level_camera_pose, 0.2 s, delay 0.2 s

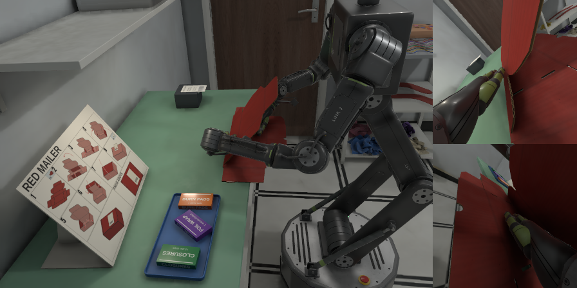R 109 735 1193, -20 96 -19, -67 -27 -70, 30, tips 56 104 74, 26 144 96, 5 154 101, -18 144 98, -39 122 87. L -29 697 1027, 2 97 25, -7 25 -97, 29, tips 55 -104 74, 27 -144 97, 4 -153 102, -18 -145 97, -39 -121 88. Base. Camera 1517, -4 53 85, 100 8 0
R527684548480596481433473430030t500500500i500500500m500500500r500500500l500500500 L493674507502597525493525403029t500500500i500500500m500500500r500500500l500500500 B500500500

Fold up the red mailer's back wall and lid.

R528687549485598485432479430015i500498502m499486514r500497503l500502497 L493675506502597525493525403031t503502502m501500501l499498498
